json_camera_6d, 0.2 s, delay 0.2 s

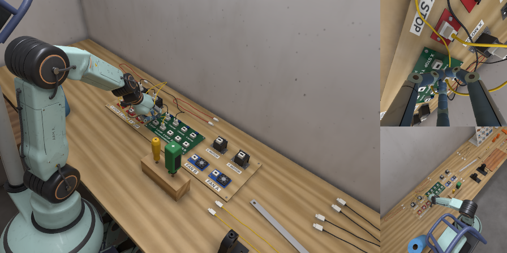R -159 -48 1139, 33 41 85, 58 -80 16, 8, tips 0 -9 145, 12 5 146, -13 5 146. Base. Camera 1679, 4 -73 -69
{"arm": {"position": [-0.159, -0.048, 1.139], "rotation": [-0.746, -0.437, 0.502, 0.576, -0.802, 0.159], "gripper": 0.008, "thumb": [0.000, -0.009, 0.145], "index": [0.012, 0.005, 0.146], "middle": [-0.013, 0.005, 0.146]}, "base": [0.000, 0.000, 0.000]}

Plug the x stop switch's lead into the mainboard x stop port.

{"arm": {"position": [-0.183, -0.064, 1.154], "rotation": [-0.747, -0.438, 0.500, 0.577, -0.801, 0.160], "gripper": 0.000, "thumb": [0.000, 0.004, 0.137], "index": [-0.010, -0.005, 0.131], "middle": [0.009, -0.005, 0.132]}, "base": [-0.001, -0.028, 0.000]}
